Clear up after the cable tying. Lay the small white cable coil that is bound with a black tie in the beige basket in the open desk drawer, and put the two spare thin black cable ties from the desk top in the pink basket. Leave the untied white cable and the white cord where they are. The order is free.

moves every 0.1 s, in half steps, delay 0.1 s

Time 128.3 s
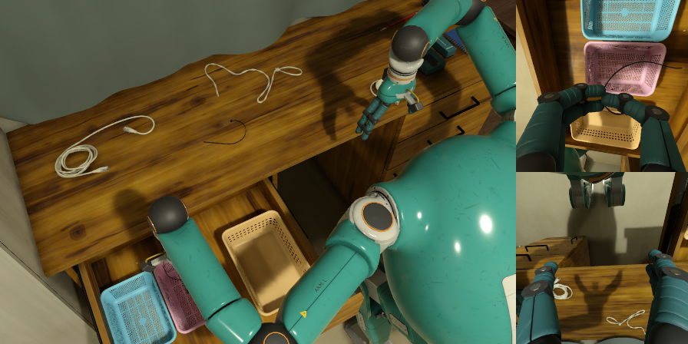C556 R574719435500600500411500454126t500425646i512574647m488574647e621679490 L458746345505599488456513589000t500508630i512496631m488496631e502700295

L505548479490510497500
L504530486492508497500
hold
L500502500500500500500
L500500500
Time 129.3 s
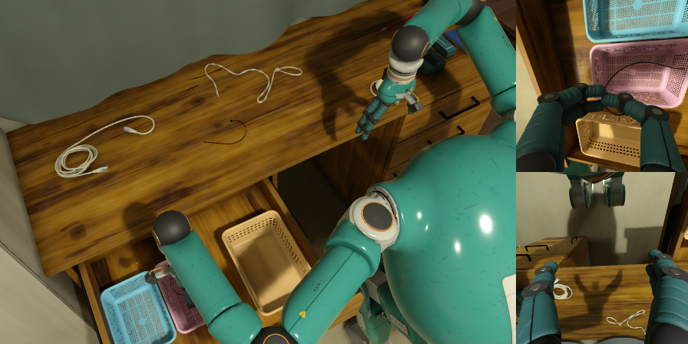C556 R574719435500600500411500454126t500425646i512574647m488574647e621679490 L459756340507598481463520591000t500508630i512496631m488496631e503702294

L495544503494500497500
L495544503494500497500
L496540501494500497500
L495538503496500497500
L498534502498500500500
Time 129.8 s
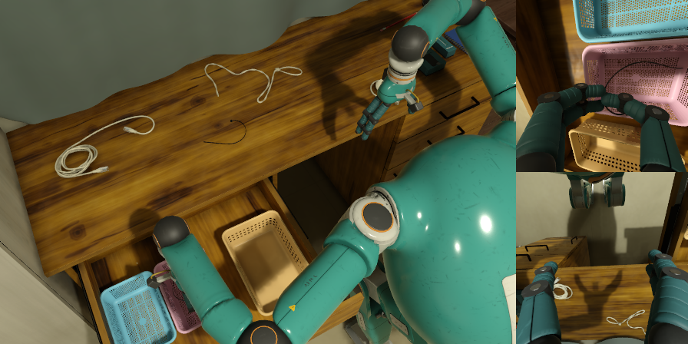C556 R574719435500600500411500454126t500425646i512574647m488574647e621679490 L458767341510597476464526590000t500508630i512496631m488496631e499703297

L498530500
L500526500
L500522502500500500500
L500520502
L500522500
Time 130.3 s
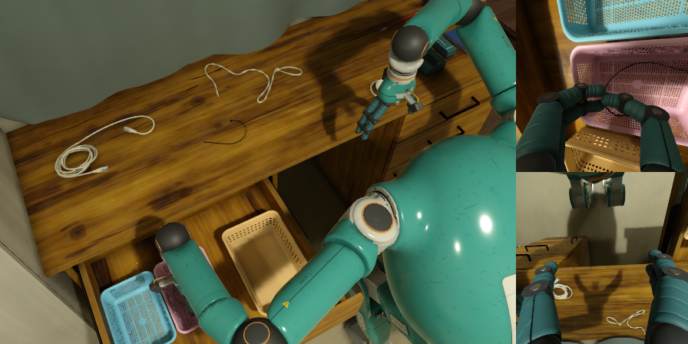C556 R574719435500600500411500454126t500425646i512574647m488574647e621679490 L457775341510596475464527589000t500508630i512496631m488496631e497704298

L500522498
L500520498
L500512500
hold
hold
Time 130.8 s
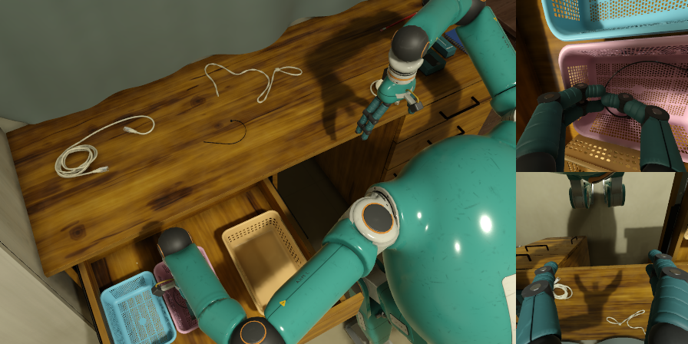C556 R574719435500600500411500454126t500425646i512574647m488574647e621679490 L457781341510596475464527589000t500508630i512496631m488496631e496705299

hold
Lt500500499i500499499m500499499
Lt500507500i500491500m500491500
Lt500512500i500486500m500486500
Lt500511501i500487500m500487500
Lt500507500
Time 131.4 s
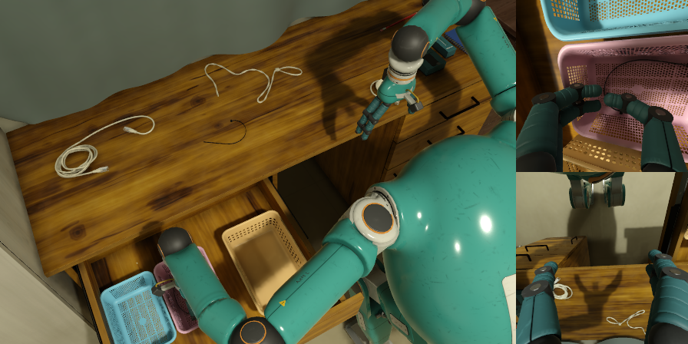C556 R574719435500600500411500454126t500425646i512574647m488574647e621679490 L457781341510596475464527589007t500513630i512489631m488489631e496705299

hold
hold
hold
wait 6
L500492500
L500484502
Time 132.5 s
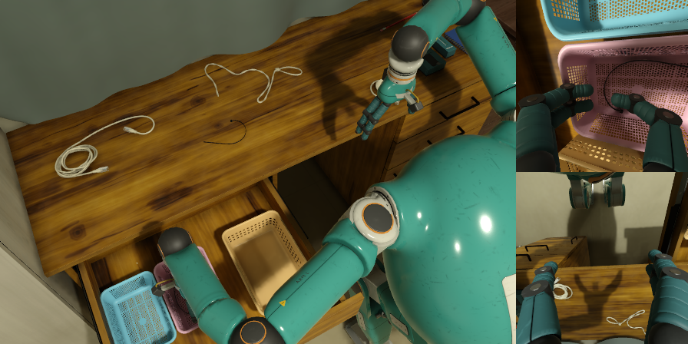C556 R574719435500600500411500454126t500425646i512574647m488574647e621679490 L457781341510596475464527589022t500521630i512481630m488481630e496705299

L500480502498500500500
L500474502
L497460506502500500500
L497446506506500501500
L499438506506500501500
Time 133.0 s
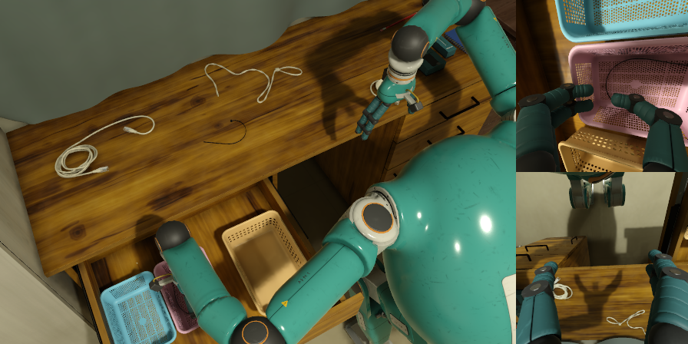C556 R574719435500600500411500454126t500425646i512574647m488574647e621679490 L457773342510596475464527589022t500521630i512481630m488481630e497704299

L500436510506500503500e507486497
L503438521506500503500
L505442533506498503500
L507448548506490503500
L511458560506480503500
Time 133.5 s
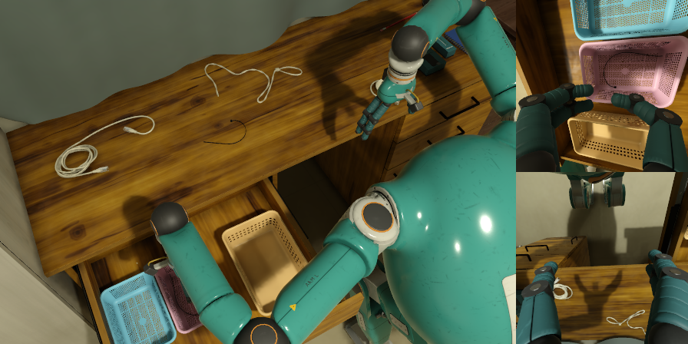C556 R574719435500600500411500454126t500425646i512574647m488574647e621679490 L457756347507598481463520591022t500521630i512481630m488481630e498701298

L513464577506476503500
L515468589506474503500
L518472596508474503500
L520476596507474505500
L520480598507474505500
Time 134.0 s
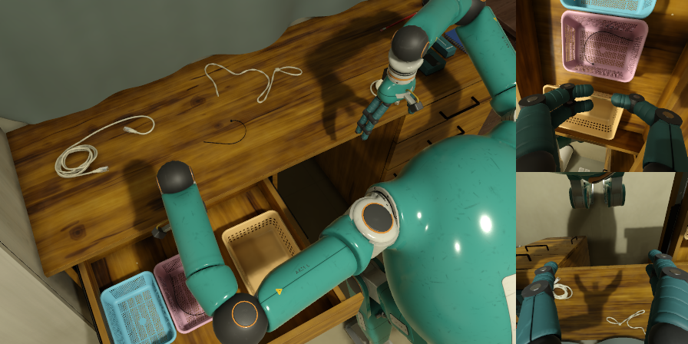C556 R574719435500600500411500454126t500425646i512574647m488574647e621679490 L461746369507599488443514581022t500521630i512481630m488481630e488699309

L520482598508474503500
L522486598506474503500
L526490599506474503500
L526494597504474503500
L528498597503472505500
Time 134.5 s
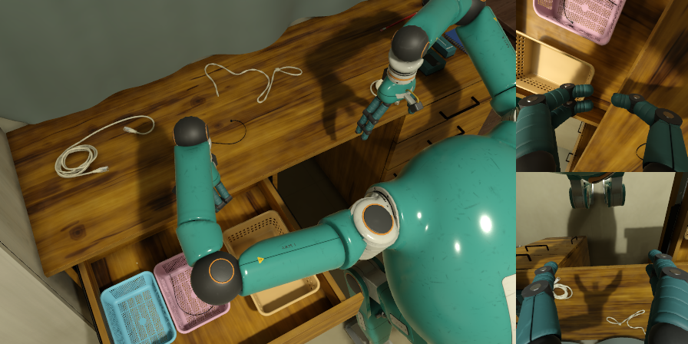C556 R574719435500600500411500454126t500425646i512574647m488574647e621679489 L467741396506600494424508565022t500521630i512481630m488481630e478695328

L529504600503472505500
L530506598504474503500
L530508598504474503500
L532508598503474505500
L531510600501474504500e500500593
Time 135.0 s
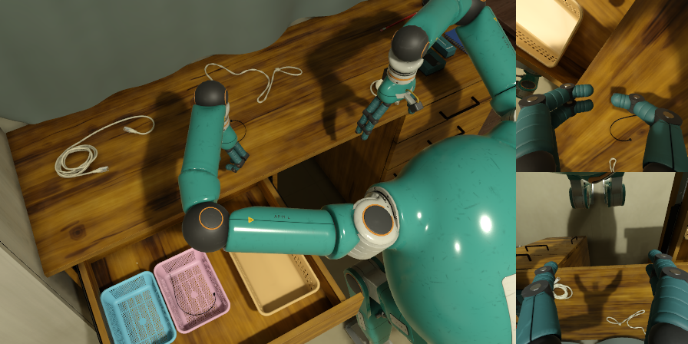C556 R574719435500600500411500454126t500425646i512574647m488574647e621679489 L474741424504600497410504543022t500521630i512481630m488481630e473691351

L531510600504474503500
L528514593504474503500
L528512585503474505500
L522518568502478502500
L517524551502484500500
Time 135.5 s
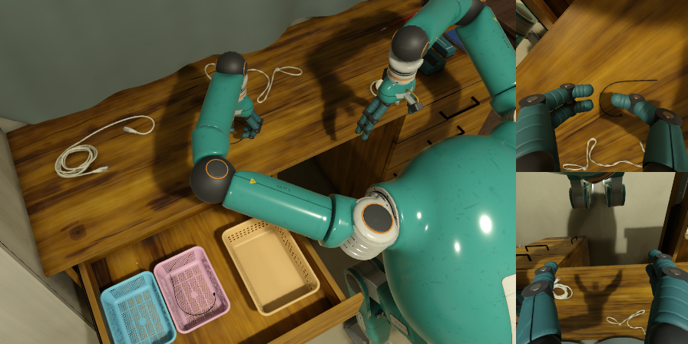C556 R574719435500600500411500454126t500425646i512574647m488574647e621679489 L482744450501600499402501519022t500521630i512481630m488481630e475691377

L513532536502486500500
L508532526502490502500
L504520513500494500500
L502508502500498500500e498512502
Le496510497
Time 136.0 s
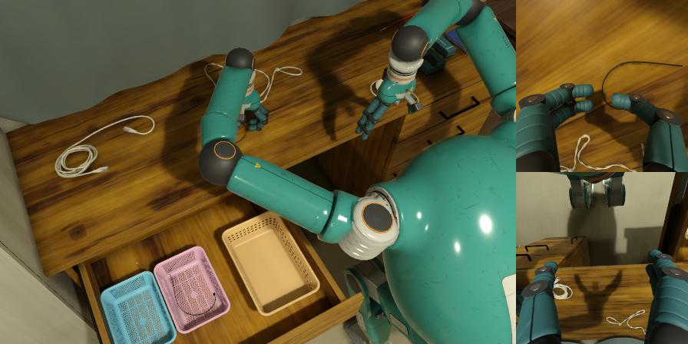C556 R574719435500600500411500454126t500425646i512574647m488574647e621679490 L485751460500600500400500508022t500521630i512481630m488481630e478693386

hold
L500498502
hold
L500500500
L500504500
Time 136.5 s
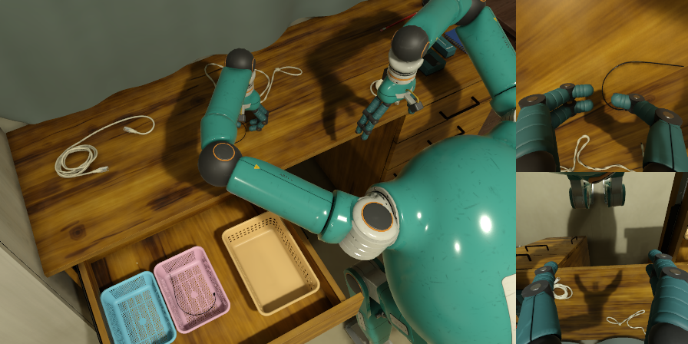C556 R574719435500600500411500454126t500425646i512574647m488574647e621679490 L485751460500600500400500508022t500521630i512481630m488481630e478694386

L500508500
L500510500
L500510500
L500510500
L500510500
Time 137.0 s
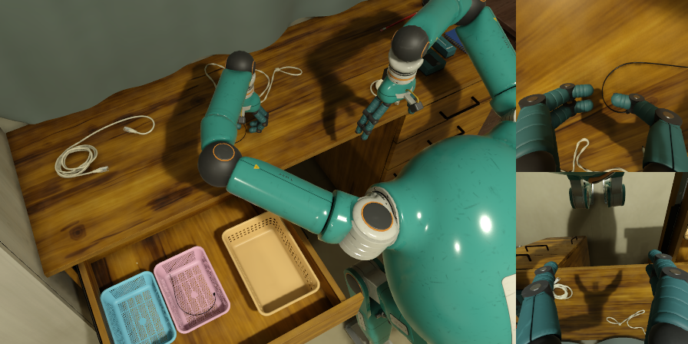C556 R574719435500600500411500454126t500425646i512574647m488574647e621679490 L485753460500600500400500508022t500521630i512481630m488481630e477694386

L500510500
L500510500
L500510500
L500510500
L500510500e502494500
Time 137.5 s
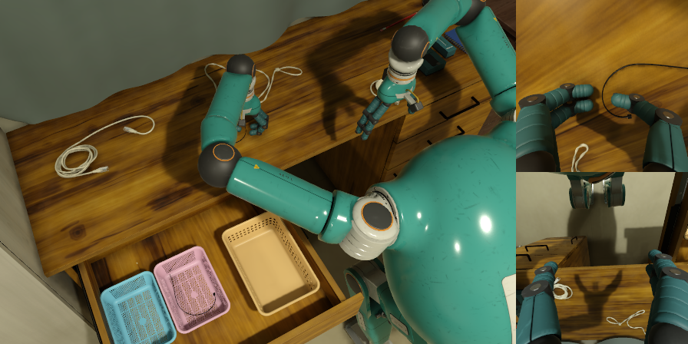C556 R574719435500600500411500454126t500425646i512574647m488574647e621679490 L485756460500600500400500508022t500521630i512481630m488481630e477695386

L500510500e502490498
L500510500
L500510500
L500500500
Lm500499501
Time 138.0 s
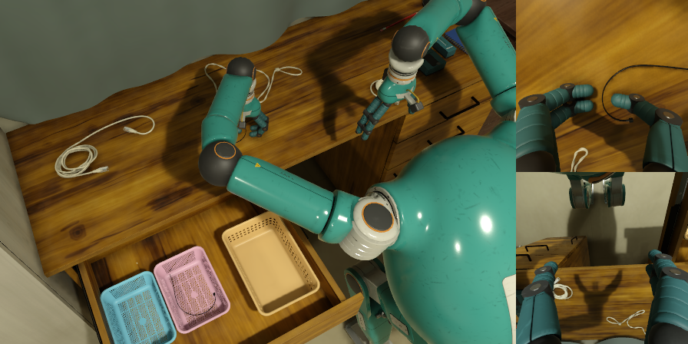C556 R574719435500600500411500454126t500425646i512574647m488574647e621679490 L485758460500600500400500508022t500520629i512482630m488482630e478694386

hold
hold
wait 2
Lt500495500i500505500m500505500
hold
L500502500t500495500m500505500
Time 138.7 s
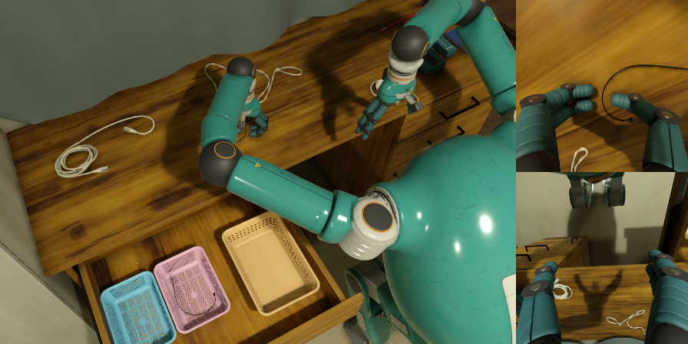C556 R574719435500600500411500454126t500425646i512574647m488574647e621679490 L485758460500600500400500508018t500518629i512483630m488483630e478694386

Lt500497500i500505500m500505500
L500502500t500497500i500505500m500505500
Lt500497500i500505500m500505500
Lt500497500i500505500m500505500
Lt500496500i500505500m500504500
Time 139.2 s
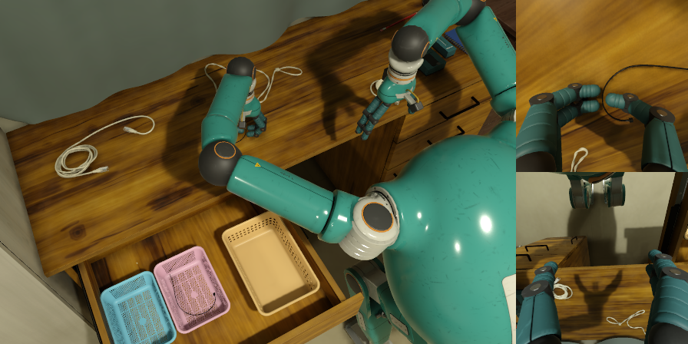C556 R574719435500600500411500454126t500425646i512574647m488574647e621679490 L485758460500600500400500507005t500513629i512490630m488490630e478694386

L500504500t500496500i500505500m500504500
Lt500496500m500504500
L500502500t500496501
Lt500496501i500502501m500503501
Lt500496500i500504500m500504500
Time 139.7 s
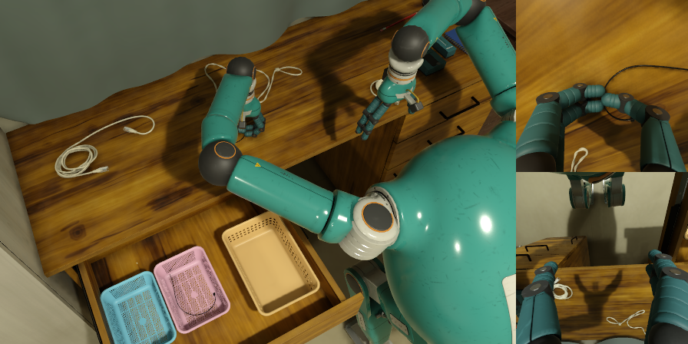C556 R574719435500600500411500454126t500425646i512574647m488574647e621679490 L485758460500600500400500507000t500508629i512495630m488495630e478694386

Lt500498500m500505500
Lt500498498i500502498m500502498
L500504500t500496497i500503498m500503498
Lt500495497
L500502500
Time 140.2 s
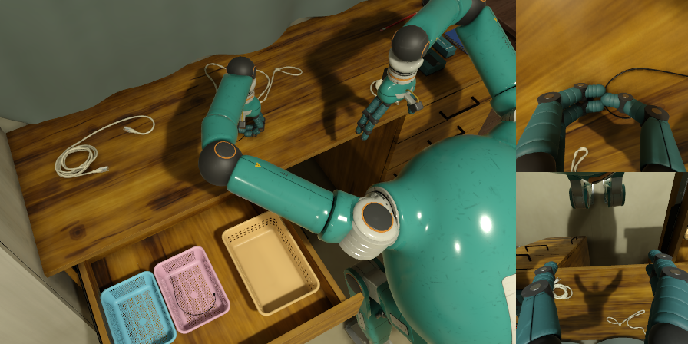C556 R574719435500600500411500454126t500425646i512574647m488574647e621679490 L485757460500600500400500507000t500507630i512496631m488496631e478694386

hold
hold
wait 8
L500494500
L500486500
L500482500i500504498
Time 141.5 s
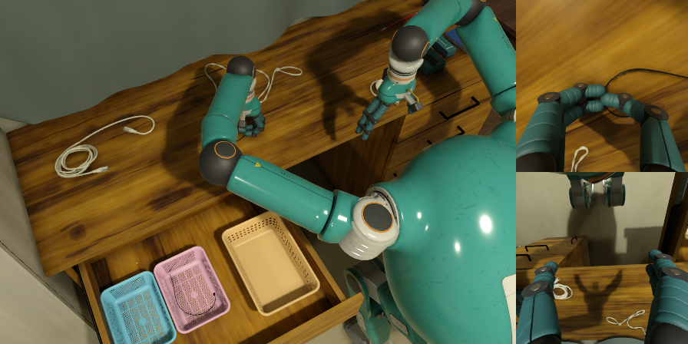C556 R574719435500600500411500454126t500425646i512574647m488574647e621679490 L485757460500600500400500508000t500507630i512496631m488496631e478693386

L500482500
L498480502
L498480500
L500482498
L500480498
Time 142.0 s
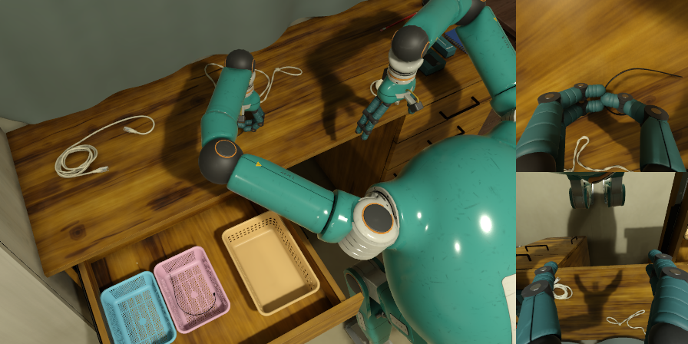C556 R574719435500600500411500454126t500425646i512574647m488574647e621679490 L485751460500600500400500507000t500507630i512496631m488496631e478692386

L498476498
L497474495
L495474493
L493474491500502500500
L492474485500506500500
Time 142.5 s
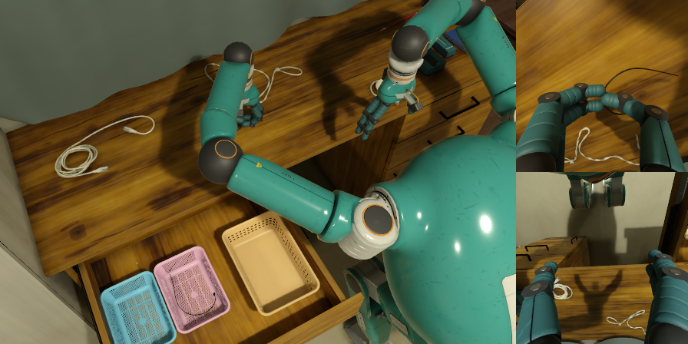C556 R574719435500600500411500454126t500425646i512574647m488574647e621679490 L484745459500600500400500508000t500507630i512496631m488496631e478689385

L491474480500508500500
L489474480500510500500
L489476480500508500500
L494486487500506500500e494506487
Le496508497
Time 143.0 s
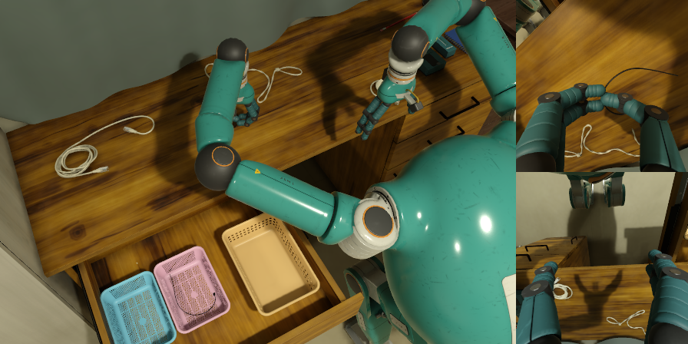C556 R574719435500600500411500454126t500425646i512574647m488574647e621679490 L482738453500600501401500515000t500507630i512496631m488496631e477687380

hold
hold
hold
L485496467500508500500
L471492435500516500500
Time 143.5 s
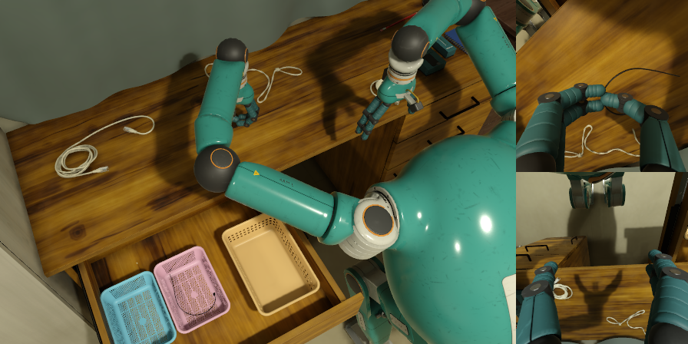C556 R574719435500600500411500454126t500425646i512574647m488574647e621679490 L482738452500600500401500517000t500507630i512496631m488496631e477688379

L465490422500520500500
L467492422500522500500
L467494424498522500500
L467492424498520500500
L467492422498520500500
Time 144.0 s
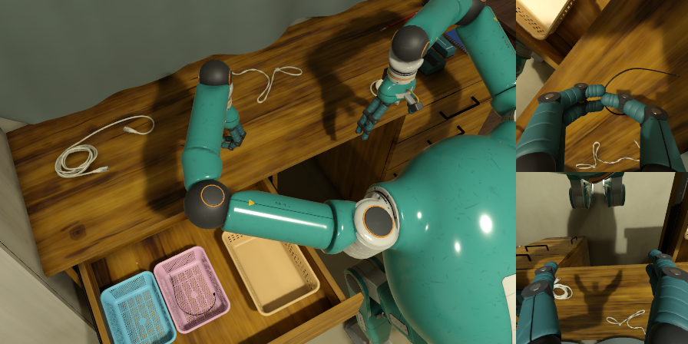C556 R574719435500600500411500454126t500425646i512574647m488574647e621679490 L473736431500600500407500536000t500507630i512496631m488496631e474689359

L470494421498520500500
L471496421500520500500
L474498419500520500500
L478500420498520500500
L480500416496520497500e516516434
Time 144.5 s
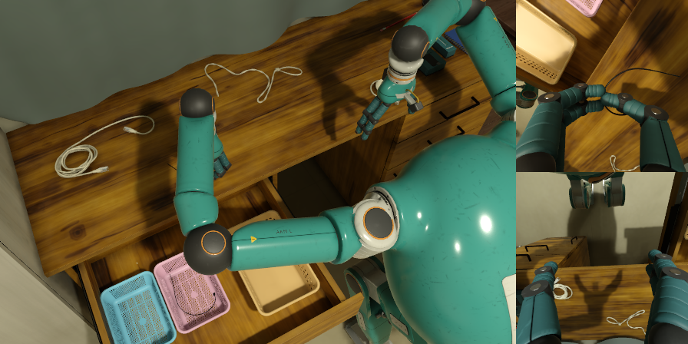C556 R574719435500600500411500454126t500425646i512574647m488574647e621679490 L465735409500600501415500553000t500507630i512496631m488496631e475694339

L481502414496520497500e520516432
L483504412496520497500e524514435
L485506413496520497500
L487506411496522497500e532512436
L489508411496522497500e538506437
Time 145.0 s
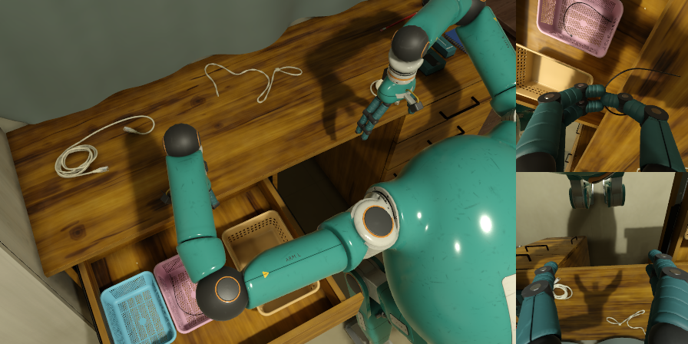C556 R574719435500600500411500454126t500425646i512574647m488574647e621679490 L461736385502600498428503569000t500507630i512496631m488496631e481699320

L489508409494520497500e544496438
L489508409496520497500e547492440
L491508412496520497500e545500446
L492514418496520497500
L493520428496520497500
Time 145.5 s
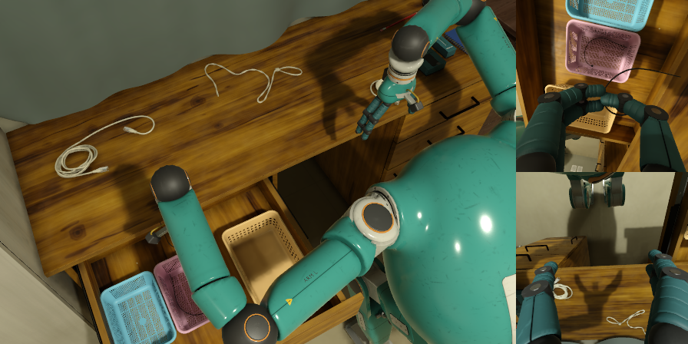C556 R574718435500600500411500454126t500425646i512574647m488574647e621679490 L458739360504600495443506582000t500507630i512496631m488496631e493699303

L495528441492516497500
L497534451490512497500
L500542462491510495500
L501548470491508495500
L502550476490506497500
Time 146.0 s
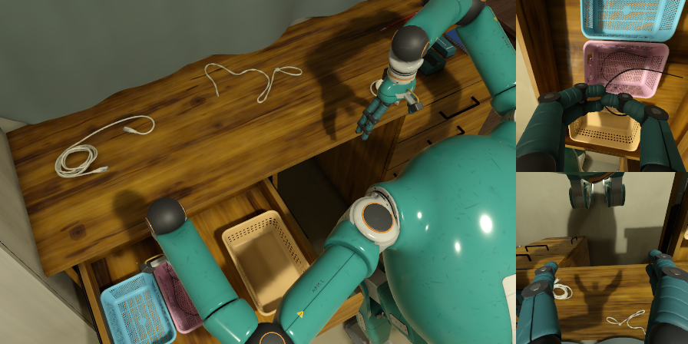C556 R574719435500600500411500454126t500425646i512574647m488574647e621679490 L458749345507599488455514588000t500507630i512496631m488496631e500702296

L503546480490506497500
L502528488494506497500
L501510496
hold
hold
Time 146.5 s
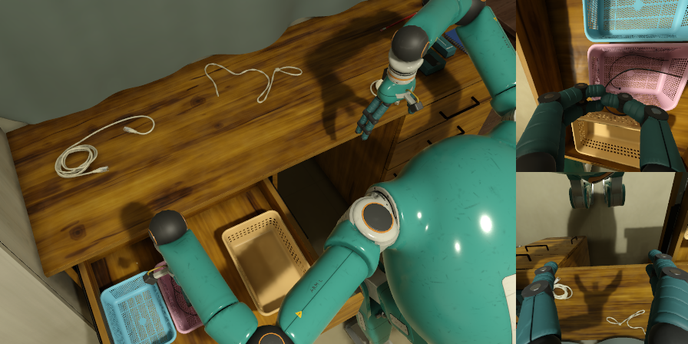C556 R574719435500600500411500454126t500425646i512574647m488574647e621679490 L458757342509598482459520589000t500507630i512496631m488496631e501703295

L500518500496500499500
L500536500494500497500
L500544500494500497500
L500544500494498499500
L500540500494500499500
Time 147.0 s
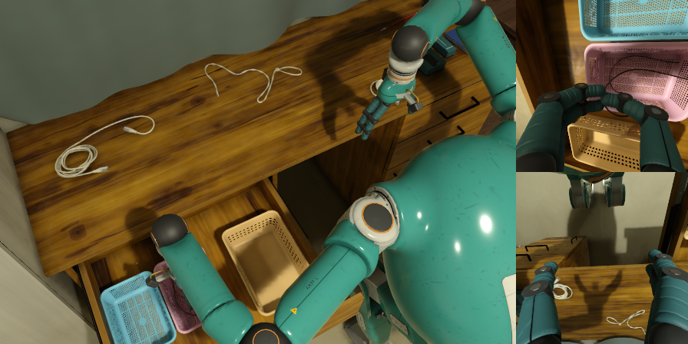C556 R574719435500600500411500454126t500425646i512574647m488574647e621679490 L458765341510597478459524588000t500507630i512496631m488496631e499704296

L500536500494500497500
L500532500
L500528500
L500524500
L500522500
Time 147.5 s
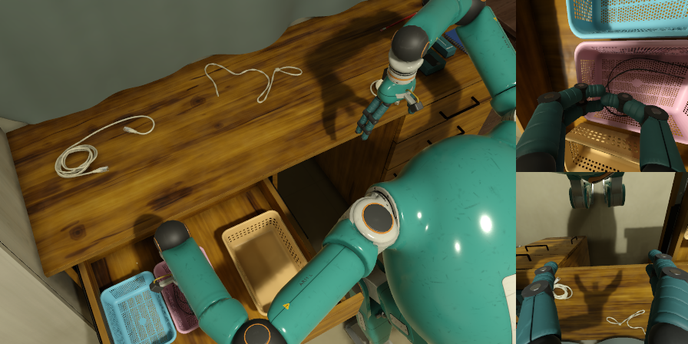C556 R574719435500600500411500454126t500425646i512574647m488574647e621679490 L458774341512596475459528587000t500507630i512496631m488496631e497705298

L500522500
L500522500
L500522500
L500518500
L500512500
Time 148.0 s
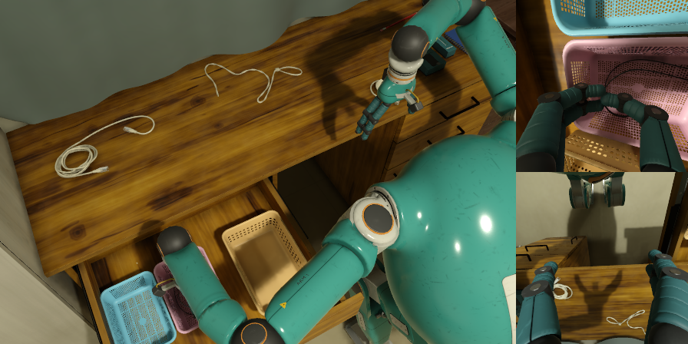C556 R574719435500600500411500454126t500425646i512574647m488574647e621679490 L458780342512596475459528587000t500507630i512496631m488496631e496706299

hold
hold
hold
Rt500508500i500492500m500492500 Lt500497498i500502498m500502498
Rt500512500i500488500m500488500 Lt500504499i500495499m500495499
Rt500511500i500489500m500489500 Lt500511500i500487500m500488500
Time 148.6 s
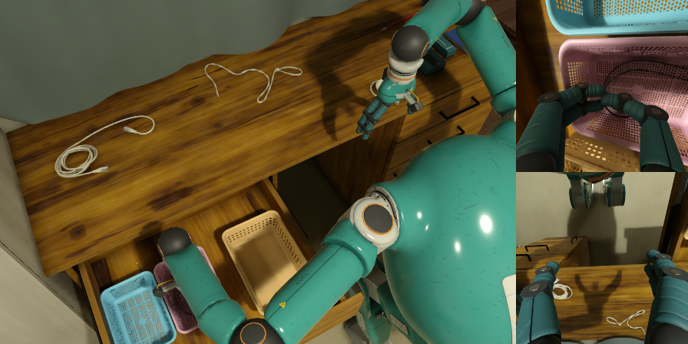C556 R574719435500600500411500454122t500430646i512569647m488569647e621679490 L458781342512596475459527587000t500507630i512496631m488496631e496707299

Rt500508499i500490499m500490499 Lt500513501i500486500m500486500
Rt500507500i500489500m500489500 Lt500509500i500489500
Rt500506500i500489500m500489500
Rt500506500i500488500m500488500
Rt500507500i500489500m500489500
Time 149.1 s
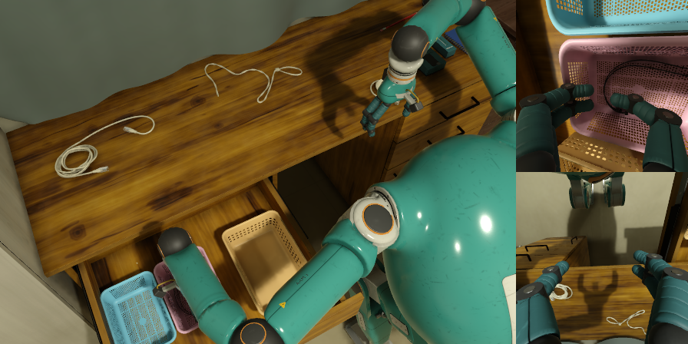C556 R574719435500600500411500454091t500443646i512551647m488551647e621679490 L458781342512596475459527587021t500520630i512481631m488482631e496707299

Rt500508500i500489500m500489500
Rt500508500i500488500m500488500
Rt500509500i500488500m500488500
Rt500509500i500490500m500490500
Rt500509500i500495500m500495500
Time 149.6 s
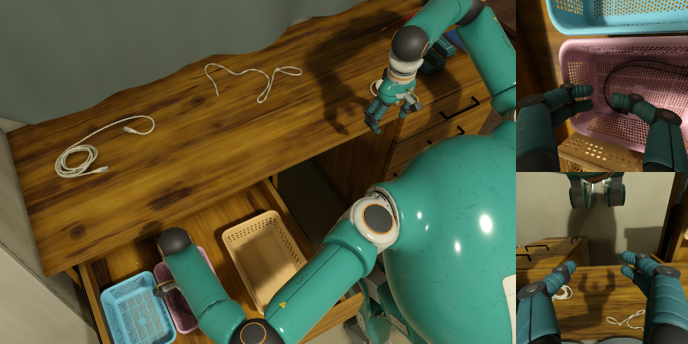C556 R574719435500600500411500454062t500455646i512534647m488534647e621679490 L458781342512596475459527587022t500520629i512481631m488481631e496707299

Rt500511500i500497500m500497500
Rt500504500
Rt500507498i500492498m500492498
Rt500504500i500499500m500499500
Rt500506499i500496499m500496499
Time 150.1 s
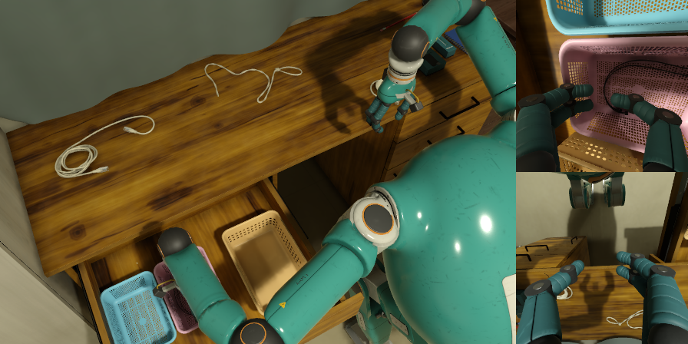C556 R574719435500600500411500454043t500467645i512527646m488527646e621679490 L458781342512596475459527587022t500520629i512481631m488481631e496707299

Rt500513497i500493498m500493498
Rt500501500i500502500m500502500
hold
hold
R502502512500508500500 L500496500
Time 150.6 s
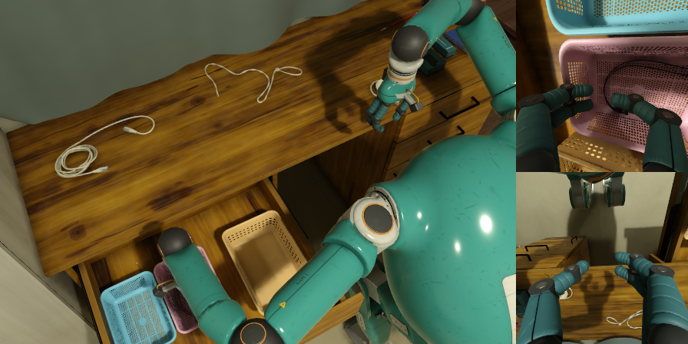C556 R574719435500600500411500454039t500471645i512527646m488527646e621679490 L458781342512596475459527587022t500520629i512481631m488481631e496707299

R507506535498522500500 L500488500500502500500
R512510552496532499500 L500480502
R512512556494536499500 L497476504
R510510554496536499500 L498466502
R510510554496534499500 L497454504e504482499
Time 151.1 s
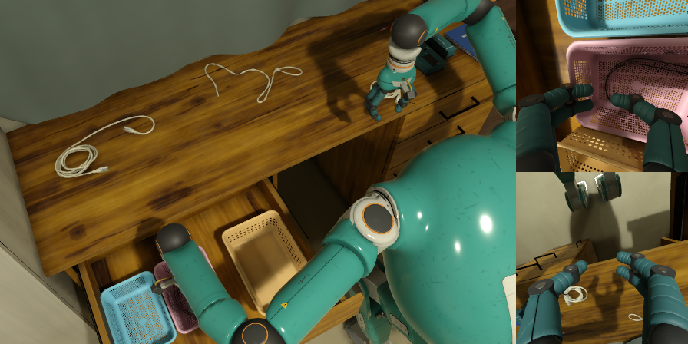C556 R576721446500600497403499477042t500470645i512528646m488528646e629682494 L458776342511596475460527587022t500520630i512481631m488481631e496706298

R512510556496534501500e553510514 L497444506502500500500
R512510556498534502500 L497440508504500501500
R512510554498536500500 L497440506
R512512552496536499500 L497442506502500502500
R512512554496534499500 L495444509504500503500
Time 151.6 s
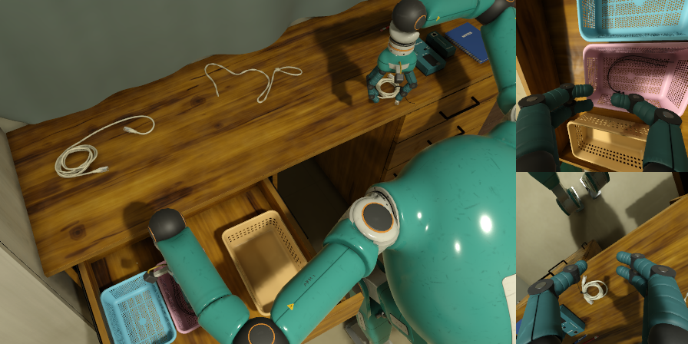C556 R579724461498600493401499511042t500470645i512528646m488528646e643686498 L457760343511597478460525588022t500520630i512481631m488481631e498702298

R512514554496534499500 L494444511506500503500
R512516554496534499500 L494446511506500503500
R512516552496534501500e540508502 L494448511506500503500e499486504
R512516552498534502500e540506500 L494450513506500501500e499472508
R512518552497534504500e538510500 L494450513506500503500e499472508
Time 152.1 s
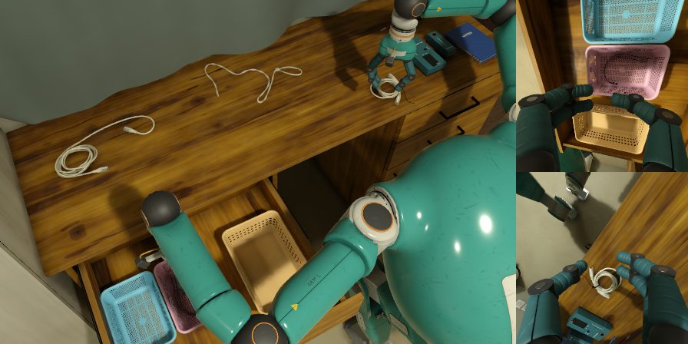C556 R583728476495599490410500543042t500470645i512528646m488528646e654690500 L455745346507598483459519589022t500520630i512481631m488481631e497700299

R512520552497536504500 L494462511506500503500e499484504
R513520550497534504500 L497482506
R511520550497534504500
R510522552497534504500
R514524553498534502500
